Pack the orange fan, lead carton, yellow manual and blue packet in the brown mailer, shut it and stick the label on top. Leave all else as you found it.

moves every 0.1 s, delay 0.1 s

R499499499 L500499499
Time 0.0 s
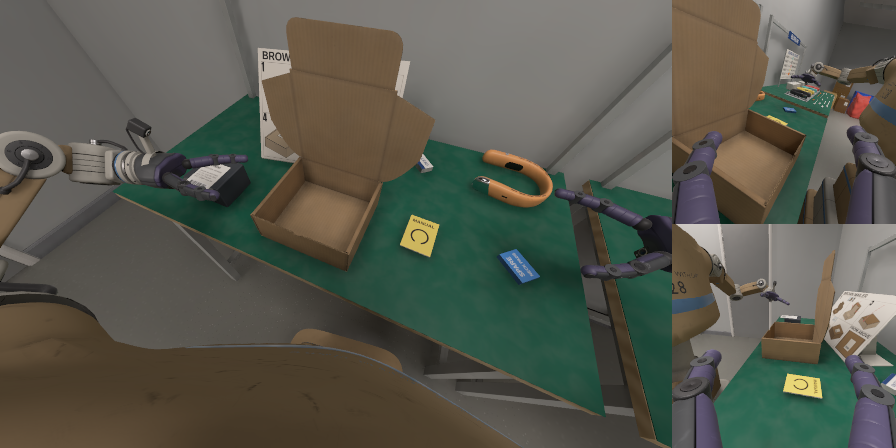C555 R594571300404507528528500596126t500426646i500574647e639553226 L450572330600507498500471404126t500575646i500426647e372570274 E515555

R499496499 L500496499
R499490499e499494504 L499491499e502494502
R499483498e498487505 L499483498e503487502
R499476498e498481506 L500475498e503480502
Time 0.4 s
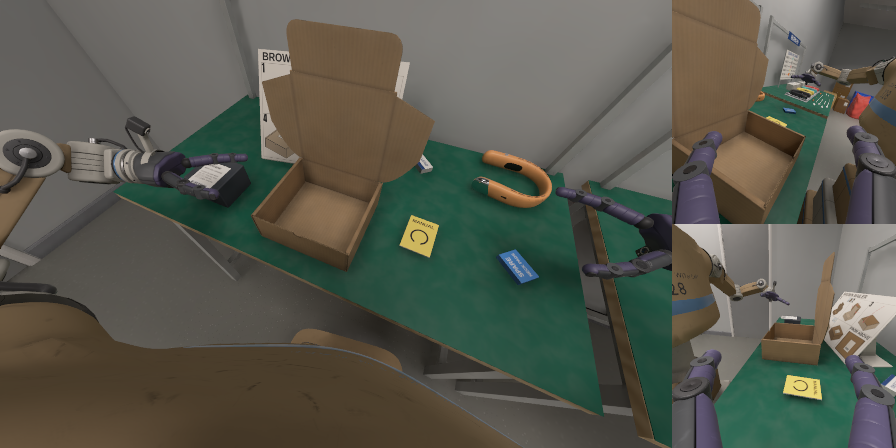C555 R594571300404507528528500596126t500426646i500574647e639554227 L450572330600507498500471404126t500575646i500426647e373570275 E515555

R499471498e498479505 L500470498e503479503
R499471499e499478505 L500471499e502478503
R499475499e499479504 L500476499e502479503
R499477498e499479504 L500478499e501479502
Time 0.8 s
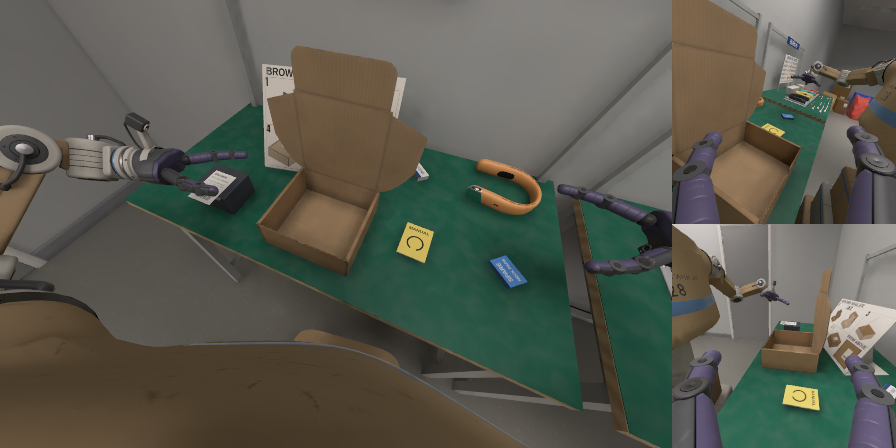C555 R594570301404507528528500596126t500426646i500574647e639555228 L450570331600507498500471404126t500575646i500426647e374572276 E515555

R499478498e499480504 L500478499e502480502
R499477498e498480504 L499477499e502479502
R499477499e498479505 L499477498e502479502
R499477499e498479505 L500478498e502479502
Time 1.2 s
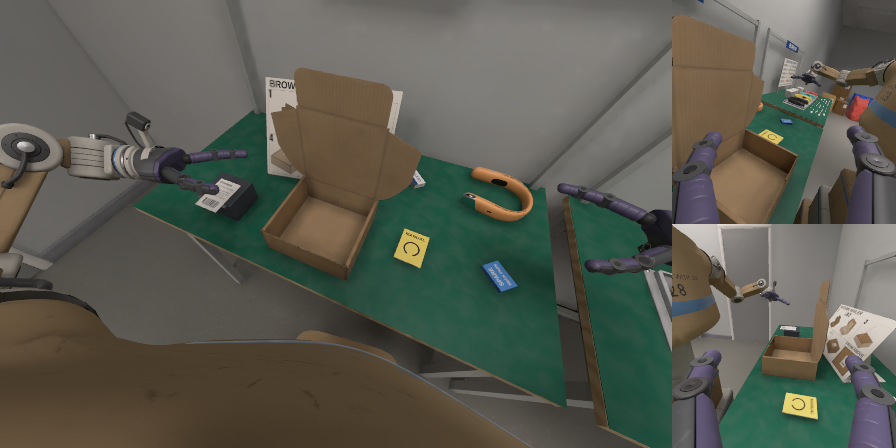C555 R594570301404507528528500596126t500426646i500574647e639556230 L450570331600507498500471404126t500575646i500426647e374573277 E515555

R499480499e498480505 L500480499e502479502
R499486499e498484506 L500486499e502483501
R499495498
hold
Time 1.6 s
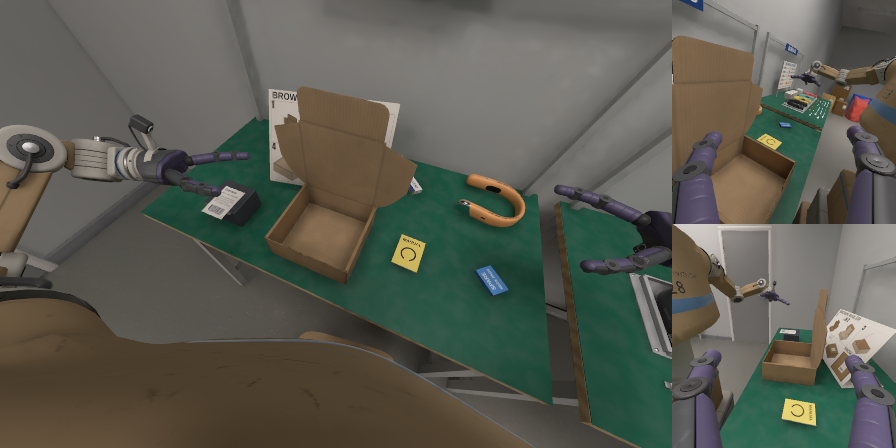C555 R594571302404507528528500596126t500426646i500574647e638556231 L451572332600507498500471404126t500575646i500426647e375573278 E515555

hold
hold
hold
R497508495504496495500t500509500i500491500 L501499500507503502500t500491500i500510500e496487507
R495520491508492489500t500512500i500488500 L502499502514506505500t500488500i500512500
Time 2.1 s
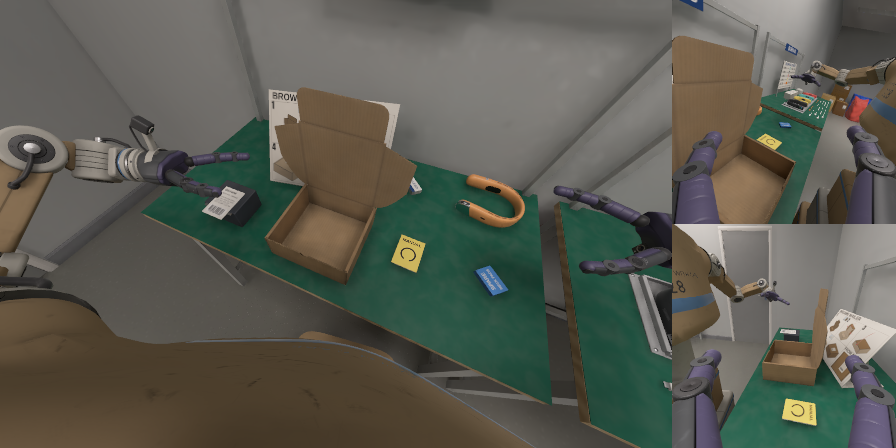C555 R594571301404507528528500596126t500426646i500574647e638556232 L451572332600507498500471404126t500575646i500426647e375572277 E515555

R492532486513486483500t500511500i500489500e502474517 L502500506522509509500t500489500i500511500e492464522
R489540481516481479500t500508499i500490499e501473515 L502500508529512512500t500492500i500511500e494456526
R487544475518477476500t500506500i500489500e501474513 L501502510533512515500t500493500i500511500e497457526
R486544471518475475500t500506500i500489500e500478509 L501504511534511516500t500494500i500511500e502466521
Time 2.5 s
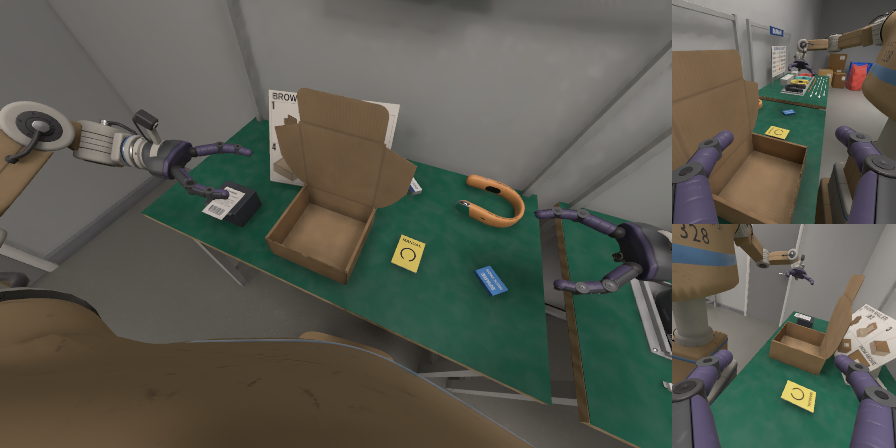C555 R591587295404527511504476597102t500440646i500559647e639545238 L452573334597523488487505401102t500560646i500441647e372555287 E515555

R496541466518473477500t500506500i500488500e499477511 L501507514535510518500t500494500i500511500e505473519
R509537463516472480500t500507500i500489500e497478513 L500509517535509519500t500494500i500511500e507478517
R520534461514472482500t500507500i500489500e496479514 L499510518534511519500t500493500i500504500e508481519
R525529461511473484500t500508500i500488500 L499509516532515520500t500492500i500504500e512481520
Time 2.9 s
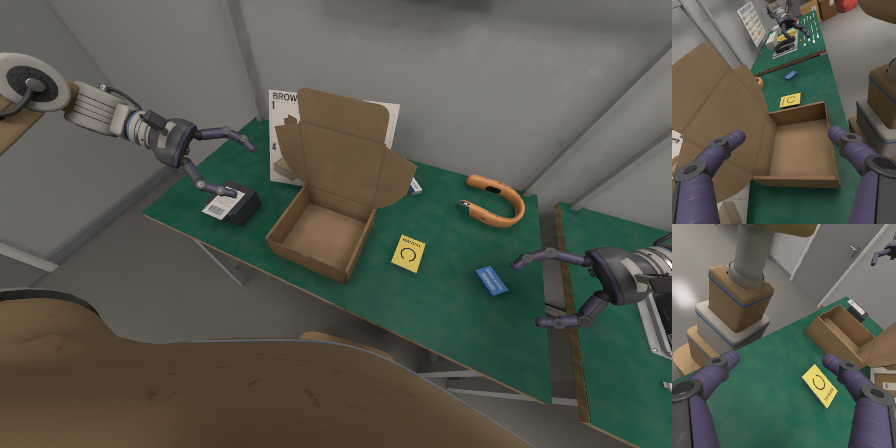C555 R591604281417554487459458581081t500448646i500545647e638536241 L452578341586551493467545417081t500553646i500454647e374546294 E515555

R523522468508478488500t500508500i500488500 L498508515530518520500t500492500i500503500e513476520
R517515476505484491500t500508500i500495500 L498507514529520520500t500502500i500504500e513474519
R509508486502491495500t500508500i500495500 L497507514528522521500t500493500i500519498e515474519
R503502494t500508500i500497500 L496507514527522522500t500498500i500501500e515473516
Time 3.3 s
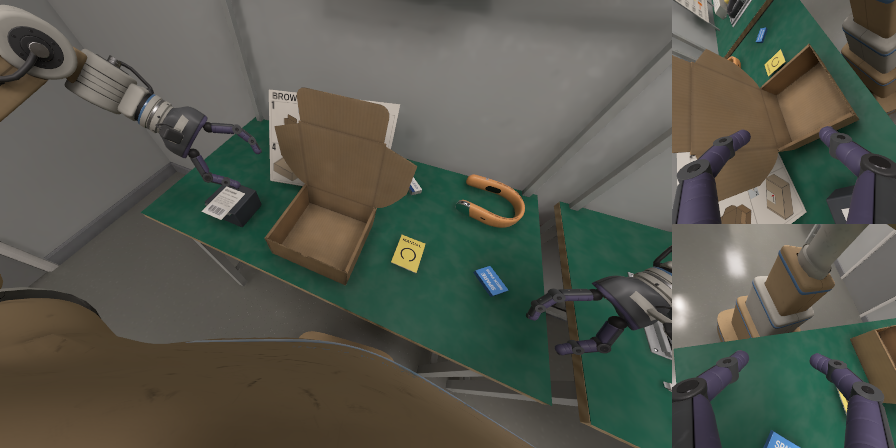C555 R599613270431567474435457562062t500456646i500534647e638534242 L451582347570571499439559447072t500546647i500457647e377538299 E515555

Rt500501500i500496499 L496509515525522523500e516471515
Rt500510498i500482495 L495510517524522524500t500499499e519471515
Rt500505500i500499500 L494512520523522526500e524473517
L493514522522522527500t500499500e526476517
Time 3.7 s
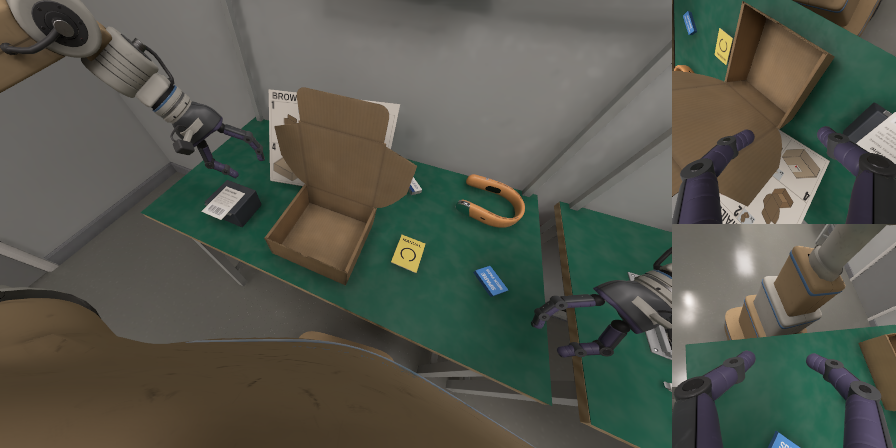C555 R600614269433569472432458560049t500463646i500529646e637533243 L448587354545589509412546492067t500543646i500460647e383527305 E515555

Rt500501501 L493516523520521527500e530480518
L493516524518519527500e532486519
L495514520514515523500
L496511514510510517500
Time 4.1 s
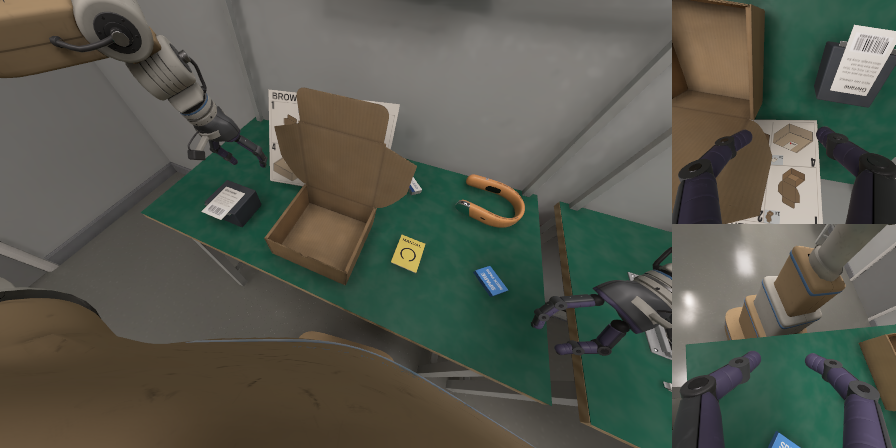C555 R600614269433569472432458560046t500468646i500530647e637533243 L444594365515595526405507529067t500542646i500458647e394519312 E515555

L497506507506505509500
hold
hold
L500499498500500500500
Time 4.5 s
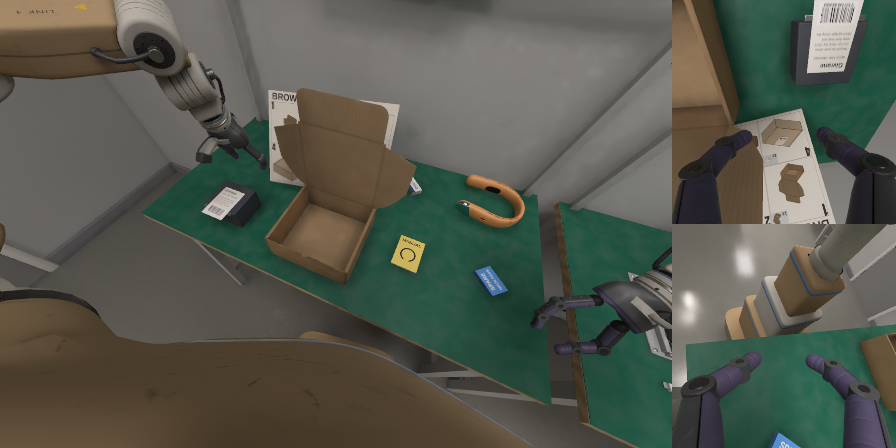C555 R600614269433568472432458560046t500468646i500531647e637534243 L443597370503594534408489538067t500542646i500458647e399519315 E515555

hold
hold
R499498498 L499499498
hold
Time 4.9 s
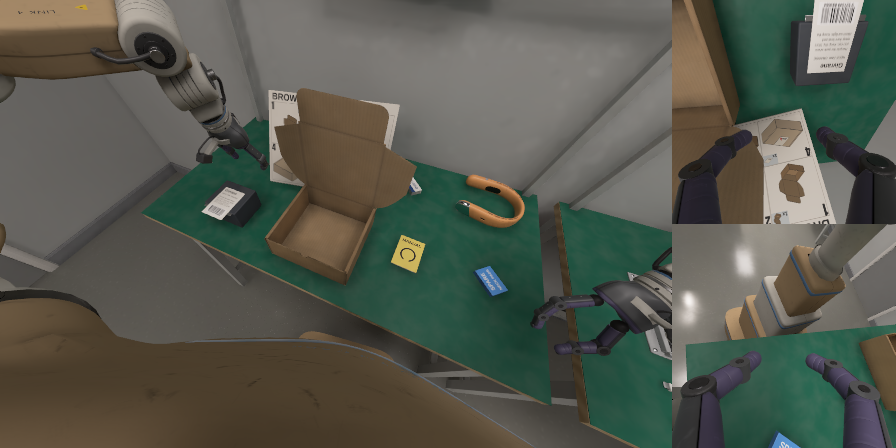C555 R600614269433568472432458560046t500468646i500531647e637534243 L443597369503594534408489538067t500542646i500458647e399519315 E515555

R498498498 L499498498
hold
hold
hold
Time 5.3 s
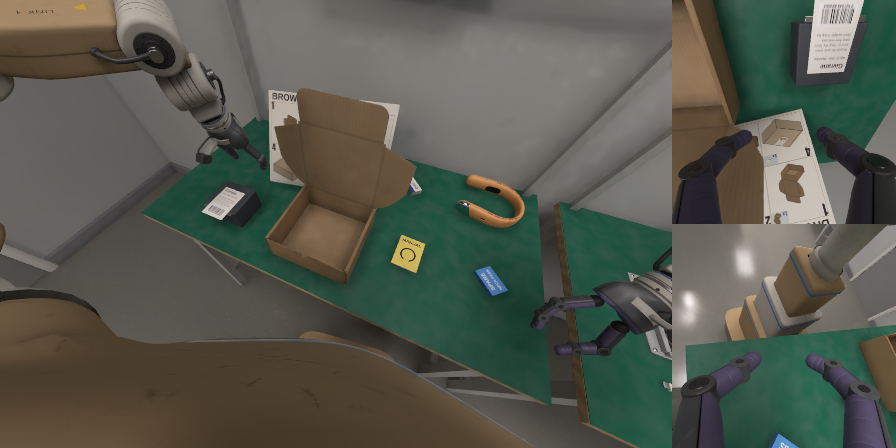C555 R600614268433568472432458560046t500468646i500531647e637534242 L443597369503594534408489538067t500542646i500458647e399519315 E515555

B500500502
B500499511
B500498523
B500498537
B500497549
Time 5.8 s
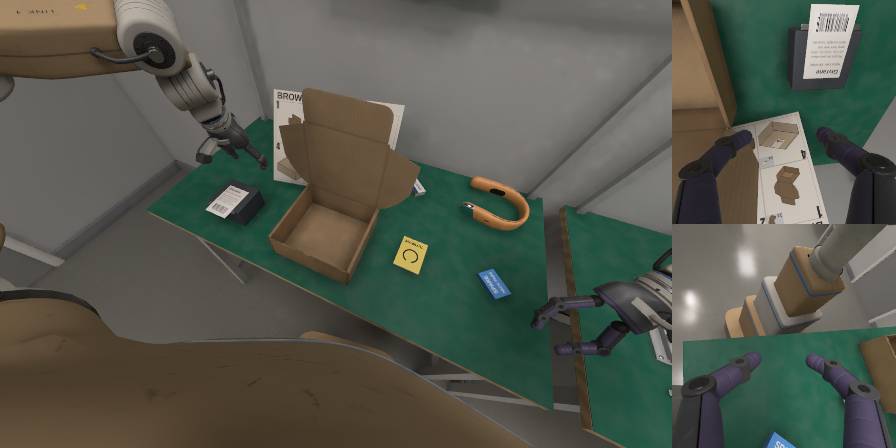C555 R600614268433568472432458560046t500468646i500531647e637534242 L443597369503594534408489538067t500542646i500458647e399519315 E515555

B501496559
B501495569
B501495576
B500495578
